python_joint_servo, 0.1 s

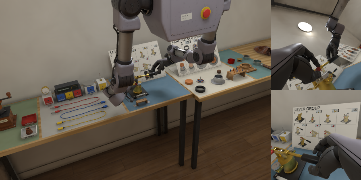R joints 5 -2 78 41 -47 -5, 505 -117 921, 1 64 -77, 100 -2 0, 34, tips 15 22 124, 23 71 125, 5 71 125, -11 40 66, -27 38 59. L joints 4 6 52 124 -66 -134, 429 69 916, 56 -65 -51, -30 42 -86, 0, tips 14 -35 124, 21 -57 125, 5 -44 63, -12 -42 56, -28 -40 51. Torso joints 769. Base. Camera -828 549 1669, 80 -30 -51, -40 -91 -8
right.servo_j([0.086, -0.040, 1.362, 0.709, -0.813, -0.080])
right.gripper.move(0.034)
right.move_thumb(0.015, 0.022, 0.124)
right.move_index(0.023, 0.071, 0.125)
right.move_middle(0.005, 0.071, 0.125)
right.move_ring(-0.011, 0.040, 0.066)
right.move_little(-0.027, 0.038, 0.059)
left.servo_j([0.065, 0.101, 0.901, 2.158, -1.154, -2.342])
left.gripper.move(0.000)
left.move_thumb(0.014, -0.035, 0.124)
left.move_index(0.021, -0.057, 0.125)
left.move_middle(0.005, -0.044, 0.063)
left.move_ring(-0.012, -0.042, 0.056)
left.move_little(-0.028, -0.040, 0.051)
torso.move(0.769)
base.move(0.000, 0.000, 0.000)

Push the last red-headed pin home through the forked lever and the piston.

left.servo_j([0.112, 0.102, 0.782, 2.232, -1.239, -2.516])
left.move_thumb(0.018, -0.050, 0.119)
left.move_index(0.020, -0.042, 0.118)
left.move_ring(-0.011, -0.041, 0.057)
left.move_little(-0.027, -0.040, 0.051)
